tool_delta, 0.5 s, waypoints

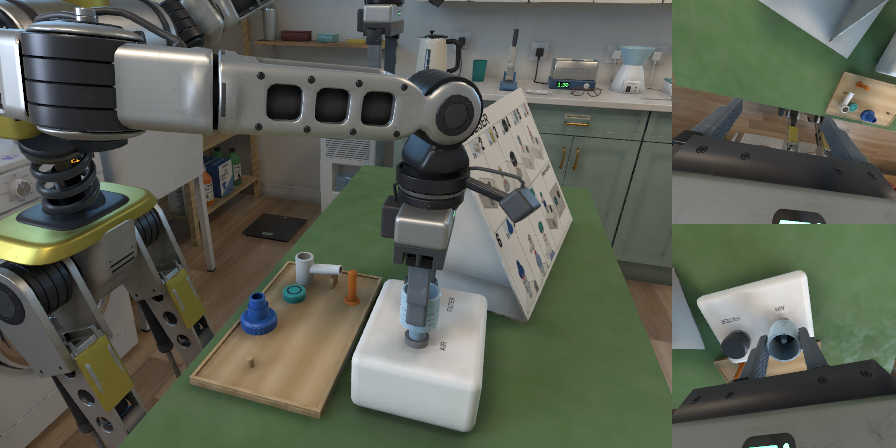R 94 298 434, 0 100 0, -31 0 -95, 41. L 84 132 887, 0 100 0, -31 0 -95, 110. Camera 1251, 0 43 90, 100 -1 0

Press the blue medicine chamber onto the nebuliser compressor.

R500501497500500500490 L501500500
